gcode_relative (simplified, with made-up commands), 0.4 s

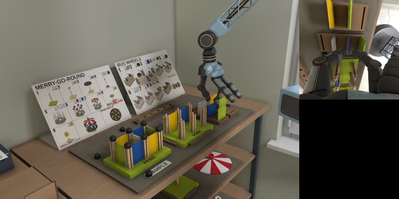R 703 79 124, -9 -4 -100, -92 -38 10, 17, tips 0 -21 175, 30 125 157, 0 19 178, -30 125 157. Camera -377 848 627, 86 -36 -36, -40 -91 -5

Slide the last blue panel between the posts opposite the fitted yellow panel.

G91 G1 X-1.1 Y0.9 Z-29.8 A0.2 B-0.1 C-0.2 S5.9
M100 (thumb) 0.0 5.3 -0.1
M100 (middle) 0.0 -5.7 0.0
